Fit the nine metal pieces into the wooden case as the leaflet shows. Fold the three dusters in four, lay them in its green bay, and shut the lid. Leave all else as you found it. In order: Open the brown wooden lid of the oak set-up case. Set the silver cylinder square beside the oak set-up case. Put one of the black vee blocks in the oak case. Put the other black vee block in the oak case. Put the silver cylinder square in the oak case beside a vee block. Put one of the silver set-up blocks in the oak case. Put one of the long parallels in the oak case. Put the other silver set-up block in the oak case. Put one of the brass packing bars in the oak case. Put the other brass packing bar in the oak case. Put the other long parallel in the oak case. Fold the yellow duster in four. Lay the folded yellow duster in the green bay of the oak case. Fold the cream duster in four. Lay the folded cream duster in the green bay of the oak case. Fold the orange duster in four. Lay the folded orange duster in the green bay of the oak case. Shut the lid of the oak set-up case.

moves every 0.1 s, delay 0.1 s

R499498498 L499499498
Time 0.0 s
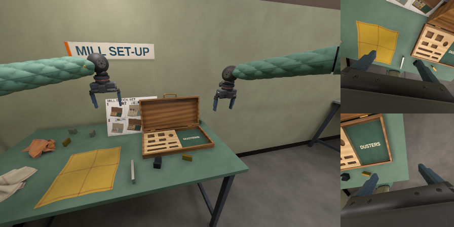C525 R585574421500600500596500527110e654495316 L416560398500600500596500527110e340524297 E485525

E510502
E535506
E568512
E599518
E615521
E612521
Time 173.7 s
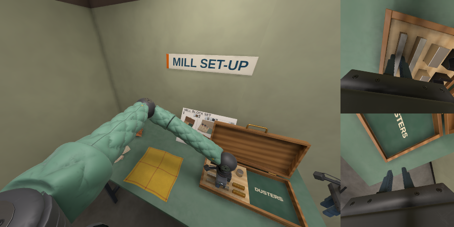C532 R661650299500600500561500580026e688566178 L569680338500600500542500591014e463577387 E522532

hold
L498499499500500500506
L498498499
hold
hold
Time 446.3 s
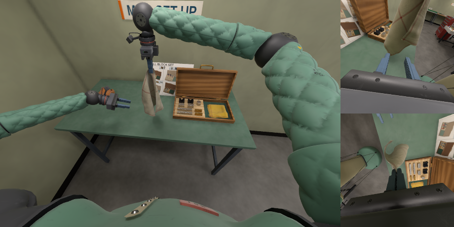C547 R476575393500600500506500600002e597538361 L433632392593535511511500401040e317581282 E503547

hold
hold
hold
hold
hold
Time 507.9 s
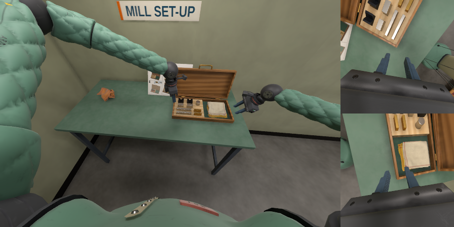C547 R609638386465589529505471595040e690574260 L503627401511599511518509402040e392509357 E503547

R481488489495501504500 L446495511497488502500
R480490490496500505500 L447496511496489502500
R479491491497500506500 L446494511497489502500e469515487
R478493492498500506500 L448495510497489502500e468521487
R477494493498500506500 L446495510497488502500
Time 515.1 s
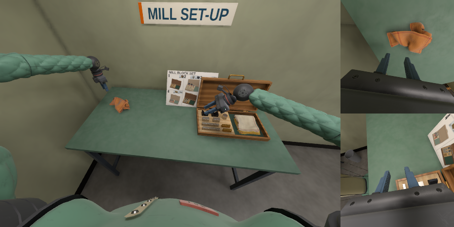C547 R554627373430571510514500599040e683589279 L368641446501600499574499432040e341542328 E503547

L497511501500516501497e512509513
L498511502500516501500
L498511502500516500500
L498512501500516500500
L498511501501517500500
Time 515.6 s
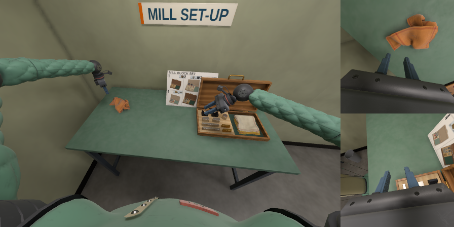C547 R554628373430571510514500599040e683589279 L366649448500600499551499414037e343546331 E503547

L498511501501517500500
L497512501500516500500
L498511502500516500500e513512514
L498511502500516500500e514511514
L498511502500517500500
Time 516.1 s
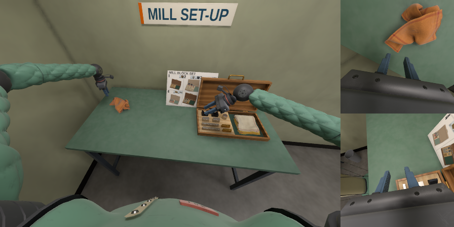C547 R554628373430571510514500599040e683589279 L365656449501600500523499403037e344551332 E503547

L498512501500517500500
L498511501501517500500
L498513501501516501500
L498517500500511501500
L500521500500506500500e516518514
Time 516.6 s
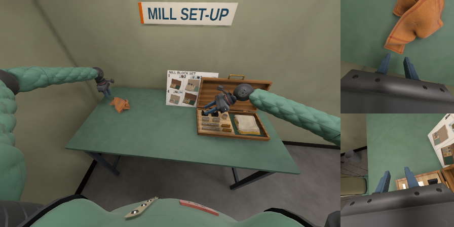C547 R554627373430571510514500599040e683589279 L364662450500600500494500400037e346555334 E503547

L500521499e515516512
L500514500
L500508499
hold
hold
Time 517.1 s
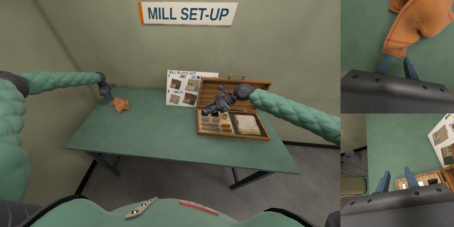C547 R554627373430571510514500599040e683589279 L363672451500600500488500401037e349560336 E503547

L501497498
hold
L501501499
L500504499
L500508499
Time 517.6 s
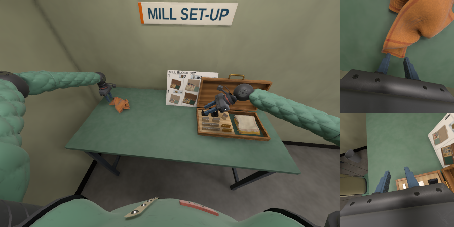C547 R554627373430571510514500599040e683589279 L364672451500600500488500401037e349560336 E503547

L500509499
L501511499501501500500
L501511499
L500509499
L500505500
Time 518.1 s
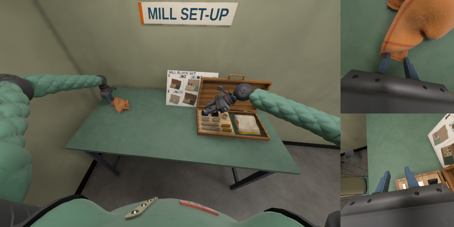C547 R554627373430571510514500599040e683589279 L364678451500600500487500401037e350564337 E503547

L500502499500500501500
hold
hold
hold
hold
hold
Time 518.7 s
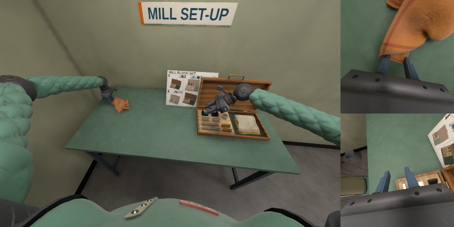C547 R554627373430571510514500599040e683589279 L364680451500600500487500401037e351565338 E503547

L499498499
hold
L499497498
hold
hold
hold
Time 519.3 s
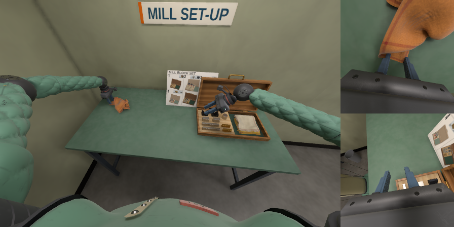C547 R554627373430571510514500599040e683589279 L363680451500600500487500401037e351565337 E503547

L500500499
L501501499
L501501499
L500501499
L500501498
L501501498
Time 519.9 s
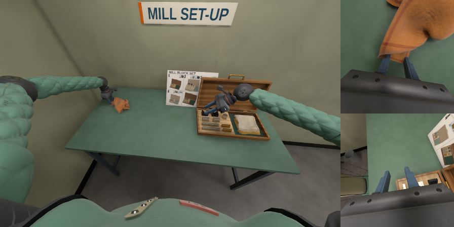C547 R554627373430571510514500599040e683589279 L363681451500600500487500401037e351566338 E503547

L501501499500500500497
L500501499500500500496
hold
L500501498500500500497
hold
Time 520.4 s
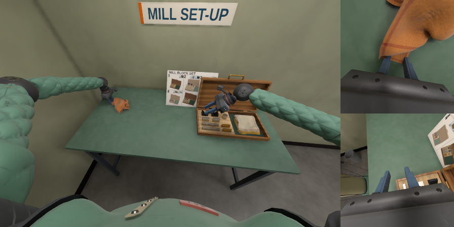C547 R554627374430571510514500599040e682589279 L363681451500600500487500401033e351567338 E503547

L500501498500500500494
hold
L500501499500500500495
hold
L500501498500500500495
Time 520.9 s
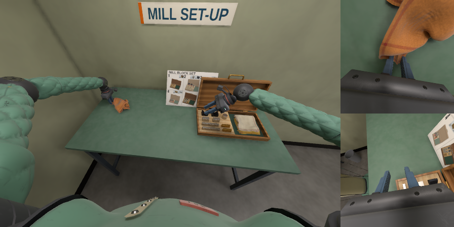C547 R554627374430571510514500599040e682589279 L363681451500600500487500401020e351567338 E503547

hold
L500501498500500500495
hold
L500501498500500500497
hold
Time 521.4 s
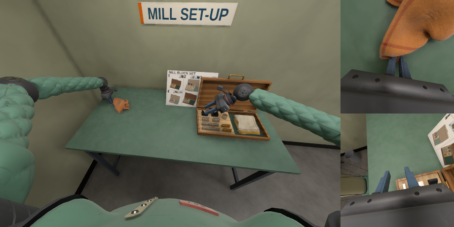C547 R554627374430571510514500599040e682589279 L363681451500600500487500401011e351567338 E503547

L500501498500500500495
hold
hold
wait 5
R498499499 L500495498
R495499500500500501500 L500489498
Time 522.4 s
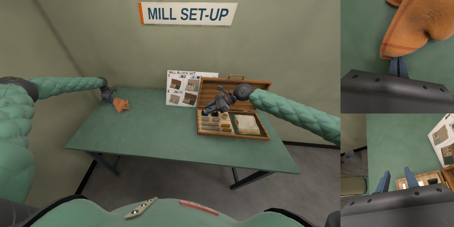C547 R554627374430571510514500599040e682589279 L363681451500600500487500401002e351567338 E503547

R492499501 L500479498
R490499501501500502500 L500471497
R487499502501500502500 L501463495e498486500
R485500502501500503500 L503458495e499482501
R485501503500500503500 L504457494e498482499
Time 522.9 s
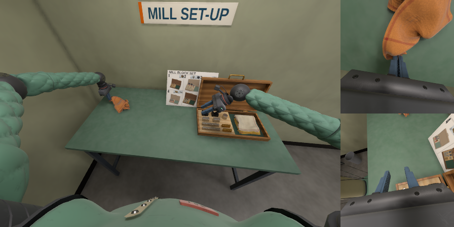C547 R548627375428569510514500599040e681591281 L363669450500600501487501401002e347561335 E503547

R485501504500500503500 L507457493e498484499
R485501504500500503500 L509458492e497486498
R484499503501500503500 L510458492e499485499
R484501502 L511460491e499486498
R485500503501500502500 L511459490e499486498
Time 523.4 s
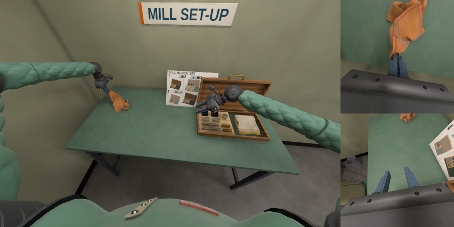C547 R540628377425565511514500599040e677595287 L367648447500600501487501401002e342549329 E503547

R485500503501500503500 L512459490e500486499
R485501503500501503500 L514459490e501487500
R485501503500501503500 L515459489e501488500
R485500504501500503500 L516460489e502487501
R485501503501500503500 L517462487e502486500
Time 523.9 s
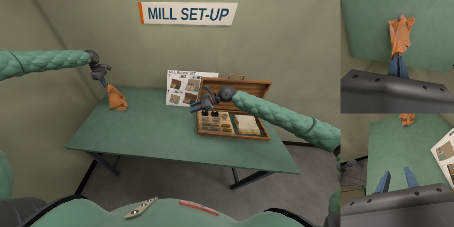C547 R532629379422561511515500599040e673600292 L374628442500600501487501401002e337540324 E503547

R485500503501500503500 L518463487
R485500503 L519463486
R485499503501500503500 L520463485
R484499503 L521464485
R485500503500500503500 L522464484e505486503
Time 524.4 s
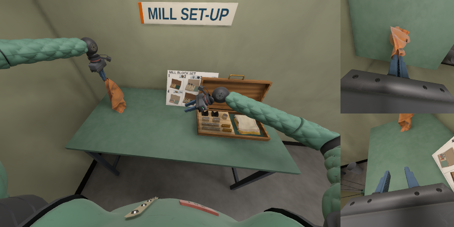C547 R524630382419557512514500599040e668604296 L383610436500600501487501401002e335533319 E503547

R485500504500500503500 L522464485
R486501504501500503500 L522465485
R485500503501500503500 L523466483
R485500503501501503500 L524468482
R485500503500501503500 L527472481e507488505
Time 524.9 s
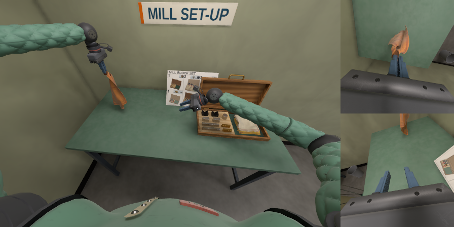C547 R515630384416553512514500599040e663609301 L394593428500600501487501401002e334527316 E503547

R485501503500500503500e486508512 L531475480e508487507
R485500503 L533481479e508490507
R485500504501500502500 L534485478e509493509
R484500503501500503500 L535489477499499500500e509493509
R485500503501500503500 L535490477
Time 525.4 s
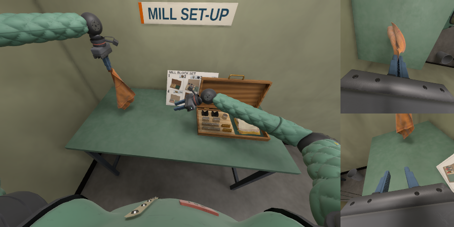C547 R507631387414550512514500599040e657612305 L409583418500600501487500401002e334521315 E503547

R485500503501500503500 L537491477500499500500
R485500503500500503500 L537492477
R485500503500501503500 L537492477e512492512
R485499503501501503500 L536492477
R487499502501500502500 L532493479499499500500
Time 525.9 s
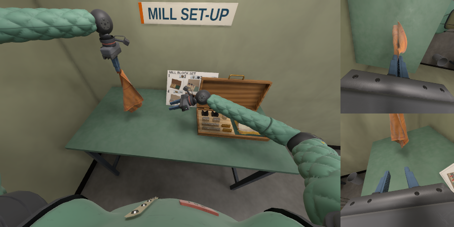C547 R499632389412545513515500599040e651617309 L428580407500600501489501401002e337517317 E503547

R489499502501500502500 L528494482
R492499502 L520494487
R494500501500500501500 L514495490
L508497494
L504498497
